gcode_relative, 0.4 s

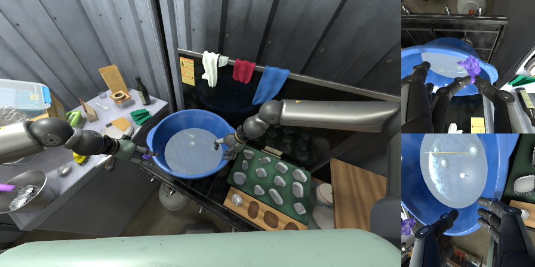R 485 -119 954, 16 37 -92, -37 -84 -40, 36, tips 0 -28 145, 23 26 147, 0 26 146, -23 26 147. L 469 257 996, 41 -28 -87, 57 82 1, 0, tips 0 18 145, 23 -78 145, 0 1 145, -23 -77 146. Base. Head -2 50. Camera 131 -3 1519, 64 -2 -77, -3 -100 0

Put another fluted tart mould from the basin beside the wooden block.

T1 G91 G1 X73.6 Y47.0 Z-11.5 A-0.1 B-0.4 C-9.7 S36.1
T2 G91 G1 X0.5 Y0.5 Z-0.3
